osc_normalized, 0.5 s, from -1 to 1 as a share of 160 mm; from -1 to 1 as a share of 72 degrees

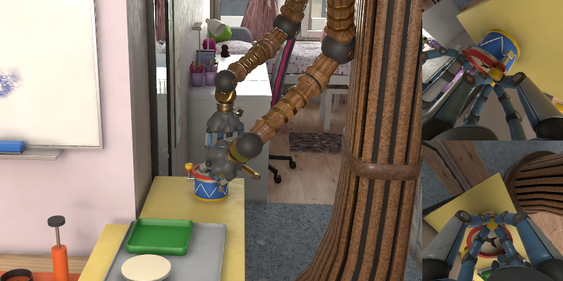R 387 -153 114, 0 0 -100, -35 94 0, 20, tips 0 -20 177, 19 -1 176, 0 19 177, -20 -1 177. L 420 -27 120, 48 -68 -56, -32 46 -83, 12, tips 0 16 178, 16 0 179, 0 -16 179, -16 0 179. Camera 209 1738 829, 11 -94 -32, -99 -12 0

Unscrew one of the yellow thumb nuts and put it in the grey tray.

[0.002, 0.002, -0.004, 0.004, 0.001, 0.418, 0.93, 0.000, -0.092, 0.052, 0.127, 0.000, 0.077, 0.002, 0.128, 0.077, -0.143, 0.000, 0.087, 0.000, 0.000, 0.000, 0.000, 0.000, 0.000, 0.78, 0.000, -0.007, 0.002, 0.000, 0.000, 0.000, 0.000, 0.000, 0.000, 0.000, 0.000, 0.000]
